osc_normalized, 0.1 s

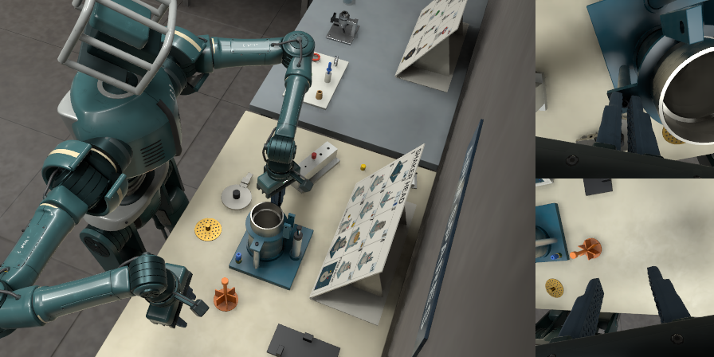R 360 -357 1169, 15 22 -96, 13 -97 -20, 48. L 394 88 1004, 0 0 -100, -47 -88 1, 8. Base. Camera 680 -784 2294, -21 57 -79, 92 38 3

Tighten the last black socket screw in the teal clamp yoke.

[0.000, 0.000, 0.000, 0.000, 0.000, 0.000, 0.23, 0.000, 0.000, 0.000, 0.000, 0.000, 0.000, 0.58, 0.000, 0.000, 0.000]
